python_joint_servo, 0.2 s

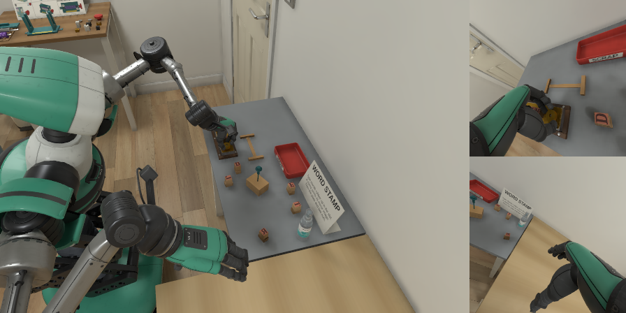R joints 105 83 -43 115 -92 96 -151, 490 -359 226, 0 0 -100, 100 0 0, 96, tips 15 -12 123, 21 106 124, 4 106 125, -13 107 122, -28 104 102. L joints 130 39 -104 112 71 -101 117, 558 152 45, -1 1 -100, -68 -74 0, 23, tips 17 -28 123, 24 -66 125, 6 -65 124, -10 -40 61, -22 -40 55. Torso joints 89. Camera 520 -605 765, 6 69 -72, 99 -10 -1
right.servo_j([1.830, 1.453, -0.754, 2.004, -1.613, 1.671, -2.627])
right.gripper.move(0.096)
right.move_thumb(0.015, -0.012, 0.123)
right.move_index(0.021, 0.106, 0.124)
right.move_middle(0.004, 0.106, 0.125)
right.move_ring(-0.013, 0.107, 0.122)
right.move_little(-0.028, 0.104, 0.102)
left.servo_j([2.275, 0.678, -1.823, 1.960, 1.245, -1.759, 2.040])
left.gripper.move(0.023)
left.move_thumb(0.017, -0.028, 0.123)
left.move_index(0.024, -0.066, 0.125)
left.move_middle(0.006, -0.065, 0.124)
left.move_ring(-0.010, -0.040, 0.061)
left.move_little(-0.022, -0.040, 0.055)
torso.move(0.089)

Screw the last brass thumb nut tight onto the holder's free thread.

left.servo_j([2.275, 0.678, -1.824, 1.960, 1.244, -1.760, 2.038])
left.gripper.move(0.025)
left.move_thumb(0.016, -0.025, 0.124)
left.move_index(0.024, -0.064, 0.125)
left.move_middle(0.006, -0.065, 0.125)
left.move_ring(-0.010, -0.040, 0.066)
left.move_little(-0.022, -0.039, 0.060)
